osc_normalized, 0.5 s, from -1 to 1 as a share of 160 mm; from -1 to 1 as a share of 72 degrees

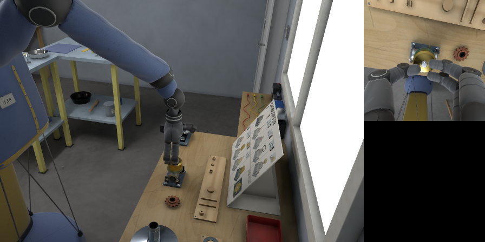R 796 -34 103, 0 0 -100, 2 -100 0, 15, tips 0 -19 159, 15 18 160, -15 17 160. Base. Camera 943 -959 810, -11 86 -50, 99 14 2

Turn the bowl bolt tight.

[0.014, -0.028, -0.012, 0.002, -0.001, 0.512, 0.80, 0.000, 0.000, 0.000, 0.000, 0.000, 0.000, 0.000, 0.000, 0.000, 0.000, 0.000, 0.000]
